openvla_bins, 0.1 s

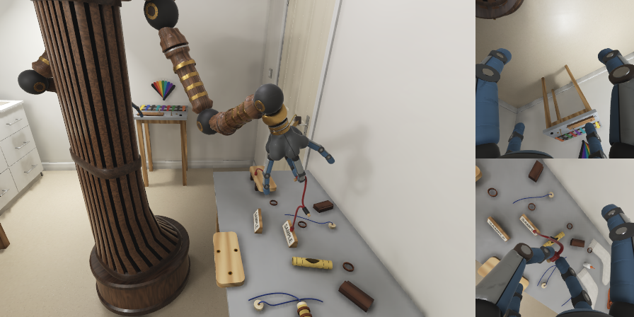R 199 55 826, 41 77 49, 18 46 -87, 10, tips 0 -14 178, 115 0 177, 0 15 178, -115 0 177. L -764 -276 1696, -12 68 72, -92 20 -35, 195, tips 0 110 179, 110 0 179, 0 -110 179, -110 0 179. Base. Camera 757, 6 -89 -45

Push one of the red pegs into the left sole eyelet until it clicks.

128 128 129 128 128 128 0 128 128 128 128 128 128 128 128 128 128 128 128 128 128 128 128 128 128 255 128 128 128 128 128 128 128 128 128 128 128 128 128 128 128
